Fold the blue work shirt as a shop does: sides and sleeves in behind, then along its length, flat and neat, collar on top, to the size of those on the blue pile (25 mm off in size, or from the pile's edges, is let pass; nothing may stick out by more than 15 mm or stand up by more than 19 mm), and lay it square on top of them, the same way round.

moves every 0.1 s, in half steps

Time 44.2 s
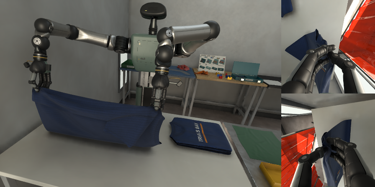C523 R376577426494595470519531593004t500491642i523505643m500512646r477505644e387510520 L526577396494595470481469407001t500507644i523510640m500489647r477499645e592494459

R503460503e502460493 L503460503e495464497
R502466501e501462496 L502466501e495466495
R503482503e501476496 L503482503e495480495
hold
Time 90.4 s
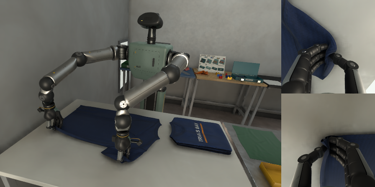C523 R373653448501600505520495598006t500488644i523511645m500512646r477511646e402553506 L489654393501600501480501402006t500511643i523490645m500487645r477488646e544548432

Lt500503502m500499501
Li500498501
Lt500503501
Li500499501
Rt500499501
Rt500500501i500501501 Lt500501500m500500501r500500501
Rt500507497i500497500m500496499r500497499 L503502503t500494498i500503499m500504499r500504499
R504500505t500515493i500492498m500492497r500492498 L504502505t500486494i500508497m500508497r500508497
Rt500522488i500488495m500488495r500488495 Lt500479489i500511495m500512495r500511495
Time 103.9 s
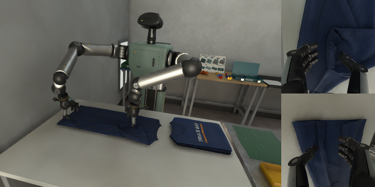C523 R390643474507594534519466592055t500463645i523535647m500536647r477535646e397537513 L498643463494594533517534407054t500537645i523465647m500465647r477465646e566536427

R503524503500500500500e510508485 L499526502
R503522503e507514488 L501522502
R505512503 L502512506
R506504507 L501504510
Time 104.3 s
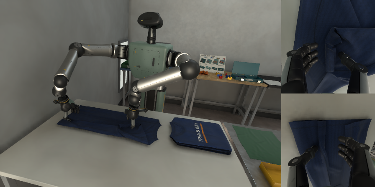C523 R390647475507594534519466592055t500463645i523535647m500536647r477535646e398538511 L497647464494594533517534407054t500537645i523465647m500465647r477465646e565539427

R506500513 L500502516
R506498515 L498500523
R507498519 L496500532
R508498521 L495498536
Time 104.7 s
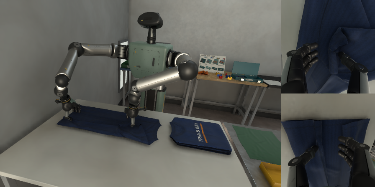C523 R391647478507594534519466592055t500463645i523535647m500536647r477535646e396538514 L496648469494594533517534407055t500537645i523465647m500465647r477465646e563540427

R508498521 L495498536
R507498519 L495498535
R508498512 L498500521
hold
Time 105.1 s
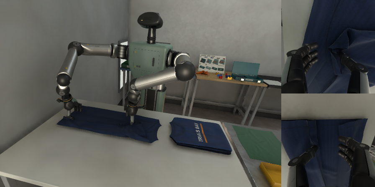C523 R392647481507594533519466592055t500463645i523535647m500536647r477535646e394538517 L495648475494594533517534407055t500537645i523465647m500465647r477465646e560542427

hold
hold
hold
hold
hold
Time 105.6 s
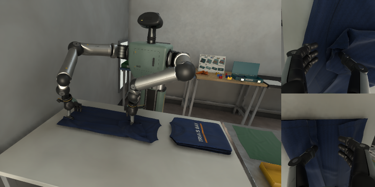C523 R392647481507594533519466592055t500463645i523535647m500536647r477535646e394538517 L495648475494594533517534407055t500537645i523465647m500465647r477465646e560542427

L502498501
hold
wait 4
R504498505 L502496501
R504498507 L502492501
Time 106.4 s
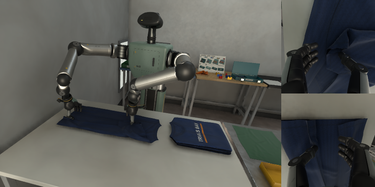C523 R393647481507594534519466592055t500463645i523535647m500536647r477535646e394538518 L495647475494594533517534407055t500537645i523465647m500465647r477465646e560542427

R505496511 L502486499
R507496517 L502480499
R508498521 L503474497
R508498521 L503470497e506474500
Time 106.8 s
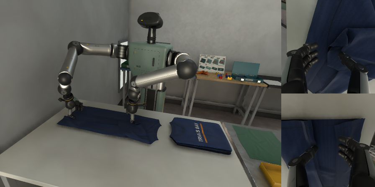C523 R394647485507594533519466592055t500463645i523535647m500536647r477535646e392537521 L495643474494594533517534407055t500537645i523465647m500465647r477465646e562539427

R507498519498500501500 L503468497496504499500
R507496517 L506468498493506498500
R504488515494500502500 L508466498491508498500
R504478514490500503500 L512468497491508498500
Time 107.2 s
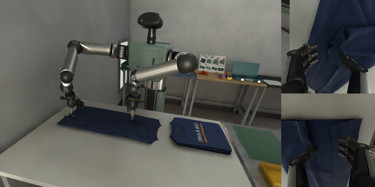C523 R394646488506595530519469593055t500463645i523535647m500536647r477535646e390536526 L496636473496596528512529405055t500537645i523465647m500465647r477465646e561532428

R503466512488500503500 L514470496489508499500
R503460512488498503500 L514472496492508500500
R502460508490500503500 L514476496494508500500
R502464506492500502500 L514480496494506500500
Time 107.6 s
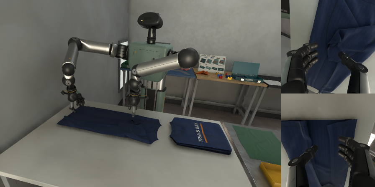C523 R395638489504597522520477595055t500463645i523535647m500536647r477535646e386532536 L499630472498597523507523403055t500537645i523465647m500465647r477465646e562526429

R501474504496500501500 L510486497496504499500
R502484501498500501500 L506492498498502499500
R502492499
L502498501
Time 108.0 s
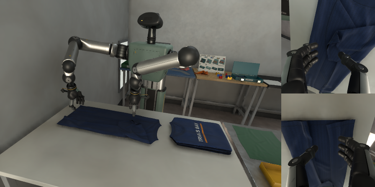C523 R395635489504598521520479596055t500463645i523535647m500536647r477535646e386531539 L499629471499598521506521402055t500537645i523465647m500465647r477465646e562524430

hold
hold
L504502501500502500500
L506504498500506500500
L507508494502510501500
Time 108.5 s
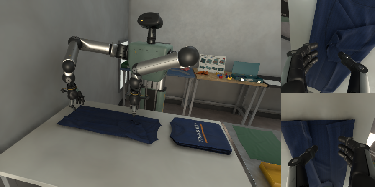C523 R395635489504598521520479596055t500463645i523535647m500536647r477535646e386531539 L500630471500598521503521402055t500537645i523465647m500465647r477465646e562525430

L508514492504514501500
L511518489506518498500
L511520489508524498500
L512522491508524500500
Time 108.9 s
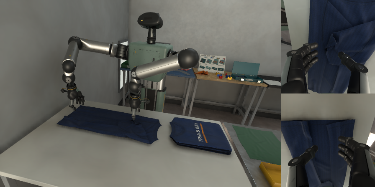C523 R395635489504598521520479596055t500463645i523535647m500536647r477535646e386531539 L502634469504596526488527404055t500537645i523465647m500465647r477465646e561527429

L512524492508526500500
L511522493508526498500e476504504
Re503494495 L507522496508524498500
L504520499506522500500
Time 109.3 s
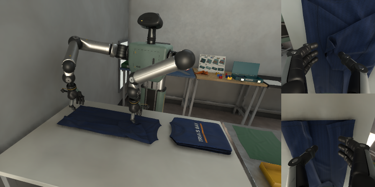C523 R395635489504598521520479596055t500463645i523535647m500536647r477535646e386531539 L503639467511594531471533410055t500537645i523465647m500465647r477465646e558529429

L504522501504518501500
L504524501502508499500
L505524503
L504520505500500500500
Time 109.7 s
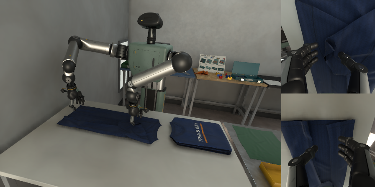C523 R395635489504598521520479596055t500463645i523535647m500536647r477535646e386530539 L504645468513594532466534413055t500537645i523465647m500465647r477465646e555532429

L504516507
L506510509
L508504514
L512500520
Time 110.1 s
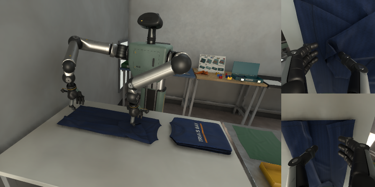C523 R395635489504598521520479596055t500463645i523535647m500536647r477535646e386530539 L505646470513594532465534413055t500537645i523465647m500465647r477465646e555534429

L514500527
L517500533
L517500533
L517500533
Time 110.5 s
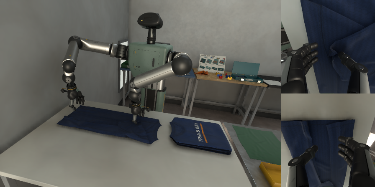C523 R395635489504598521520479596055t500463645i523535647m500536647r477535646e386530539 L508647477513594532465534413055t500537645i523465647m500465647r477465646e556535429

L517498531
L515498531
L515500531
L517502531e494502502
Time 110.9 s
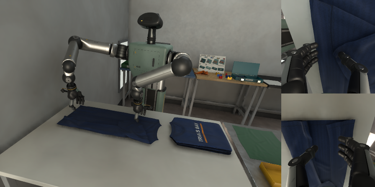C523 R395635489504598521520479596055t500463645i523535647m500536647r477535646e386530539 L511647483512594532466534413055t500537645i523465647m500465647r477465646e556536429

L516500529
L513498525
L513498523
L509496516
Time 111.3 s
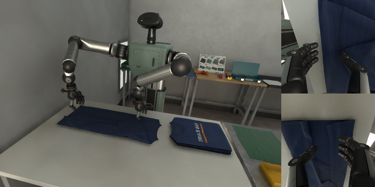C523 R395635489504598521520479596055t500463645i523535647m500536647r477535646e386530538 L513647488513594532466534413055t500537645i523465647m500465647r477465646e555537429

L507492511
L506480509
L506470507
L506460507
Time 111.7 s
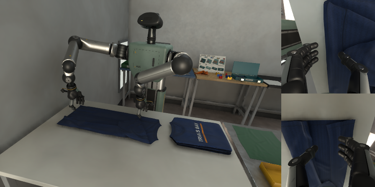C523 R395635489504598521520479596055t500463645i523535647m500536647r477535646e386530538 L514642490512594532465534413055t500537645i523465647m500465647r477465646e556535429

L504454507
L503456503
L502464501
L503474503
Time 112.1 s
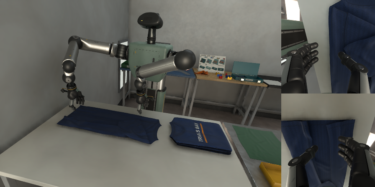C523 R395635489504598521520479596055t500463645i523535647m500536647r477535646e386530538 L514633490512594532466534413055t500537645i523465647m500465647r477465646e558529429

L502482501
hold
L502498501
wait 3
R504496499 B500500499
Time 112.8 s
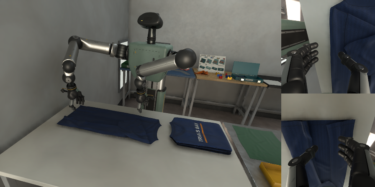C523 R395635489504598521520479596055t500463645i523535647m500536647r477535646e386530538 L515632490513594532466534413055t500537645i523465647m500465647r477465646e559527429

R505496496 B500500498
R507498494500498500500 B500500496
R508498492 B500499495
R509498489498498501500 B500499494
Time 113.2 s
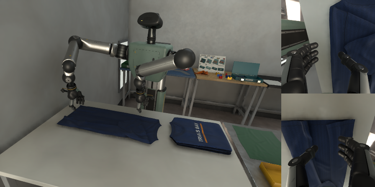C523 R395635489504598521520479596055t500463645i523535647m500536647r477535646e386530538 L514632491513594532464534413055t500537645i523465647m500465647r477465646e558527429

R511498487498496501500 B500499493
R515498486500496500500 B500499491
R516498481500496500500 B501499489
R517498479500496500500 B501499488
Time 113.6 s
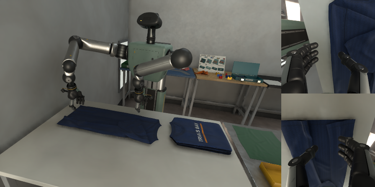C523 R395635489504598520520479596055t500463645i523535647m500536647r477535646e387530539 L511632491514594531462534414055t500537645i523465647m500465647r477465646e554527429

R518498476500494500500 B500498487
R520498474500494500500 B500498486
R520498474500494500500 B500498485
R521498471500494500500 B500498484
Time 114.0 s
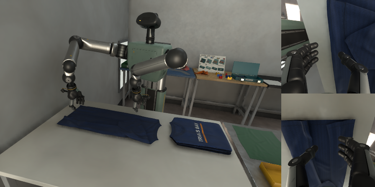C523 R395635489504598521519479596055t500463645i523535647m500536647r477535646e387530539 L508632493515594531458534416055t500537645i523465647m500465647r477465646e548527428

R525498468500494500500 B501498482
R526498466500492500500 B501498481
R525498464498492501500 B500498481
R527498464498492501500 B500498480
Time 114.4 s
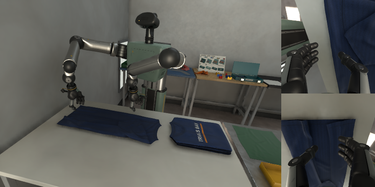C523 R395635489504598520520479596055t500463645i523535647m500536647r477535646e388530539 L503632494517594530453535419055t500537645i523465647m500465647r477465646e540527427

R527498464500492500500 B501497479
R529498461500490500500 B501497478
R528498459500490500500 B500497478
R530498459500492500500 B500497477
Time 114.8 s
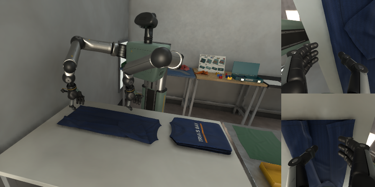C523 R395635489504598521519479596055t500463645i523535647m500536647r477535646e390530539 L498632496519594529448535422055t500537645i523465647m500465647r477465646e530527427

R532498458500492500500 B501497476
R532498456500490500500e528500449 B501498476
R532498456498490501500e528498451 B500498476
R533498456498490501500 B500497476
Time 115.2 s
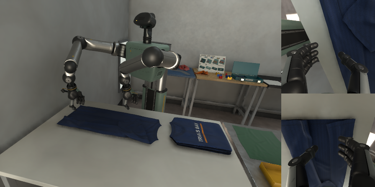C523 R395635489504598520519479596055t500463645i523535647m500536647r477535646e393530539 L493632499521594527442535426055t500537645i523465647m500465647r477465646e520527428

R532498458500490500500 B501497476
R530498457500490500500 B501497475
R530498457500492500500 B500497476
R532498456500492500500 B500497476
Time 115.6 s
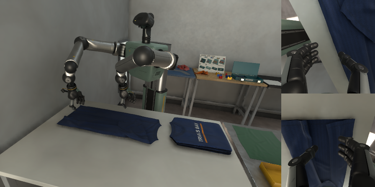C523 R395635489504598521520479596055t500463645i523535647m500536647r477535646e396531540 L488632502523594526437534430055t500537645i523465647m500465647r477465646e509527429

R532498458498490501500 B501497476
R532498458498490501500 B501497476
R530500459500490500500 B500497477
R530500459500490500500 B500497477
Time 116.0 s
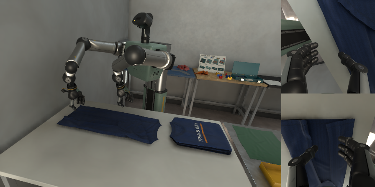C523 R395635490504598521519479596055t500463645i523535647m500536647r477535646e400532541 L483632506525594524432534435055t500537645i523465647m500465647r477465646e499527431

R529498461500492500500 B501498478
R527498462500492500500 B501498479
R529498461500492500500 B500498478
R527498464498492501500 B500497479
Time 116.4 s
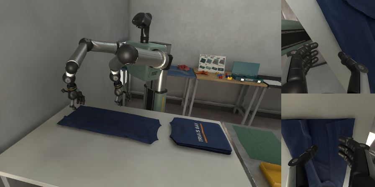C523 R395635489504598521520479596055t500463645i523535647m500536647r477535646e404533540 L479632509526594522428535440055t500537645i523465647m500465647r477465646e490527434

R524498466498492501500 B501497480
R523500469500492500500 B501498482
R523500469500494500500 B500498482
R523500471500494500500 B500498483
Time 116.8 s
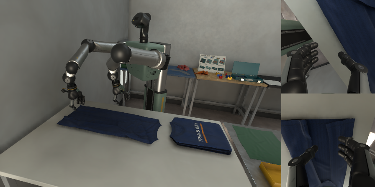C523 R395635490504598521520479596055t500463645i523535647m500536647r477535646e408534541 L475632512528594521425535444055t500537645i523465647m500465647r477465646e482527437

R522498473500494500500 B501498485
R518498476500494500500 B501499486
R515498477 B500499487
R515498479498496501500 B500498488
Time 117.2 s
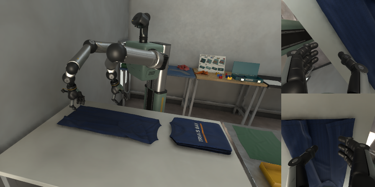C523 R394635489505598521520479596055t500463645i523535647m500536647r477535646e412535540 L473632515528594520422535447055t500537645i523465647m500465647r477465646e476527439

R516498483498496501500 B500498489
R513498486500496500500 B500499490
R511500489500496500500 B500499492
R509500489 B500499494
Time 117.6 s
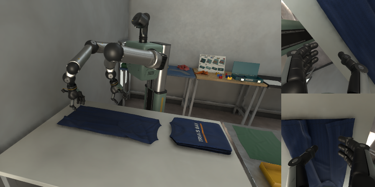C523 R395635490504598520520479596055t500463645i523535647m500536647r477535646e414536540 L472632517529594519421534450055t500537645i523465647m500465647r477465646e472527441

R509498494500498500500 B500500495
R506498498 B500500496
R504498499
B500500499
